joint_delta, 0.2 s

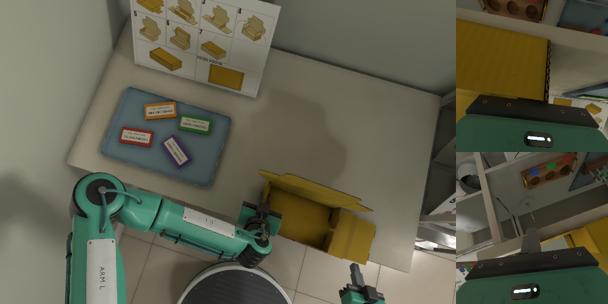R joints 8 57 -61 129 -17 -56 90, 433 -224 803, 76 14 -63, -2 98 21, 0. L joints 73 32 -112 117 16 -76 105, 548 95 848, 69 -2 -72, 3 100 -1, 9. Torso joints 683. Base. Camera 443 180 1798, 21 6 -98, 30 -95 1

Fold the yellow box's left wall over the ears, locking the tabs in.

R503501501502505499498500 L493503491503467502505497 B500500500
